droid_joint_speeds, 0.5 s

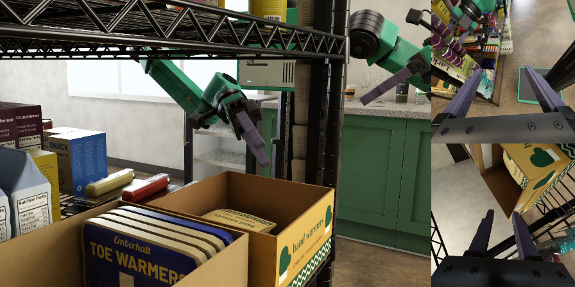R joints 88 25 -123 103 -21 -28 51, 497 143 147, 58 71 -40, -56 -1 -83, 33. L joints -43 46 59 118 -62 102 -77, 267 263 231, 16 -77 -62, -98 -17 -4, 80. Torso joints 764. Camera 1105 438 291, -83 -53 -19, -54 84 1

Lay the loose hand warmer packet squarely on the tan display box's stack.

[0.01, 0.66, -0.17, 0.60, -0.46, -0.12, -0.05, 0.38, 0.00, 0.01, 0.00, -0.01, 0.00, 0.00, -0.01, 0.00, 0.000]
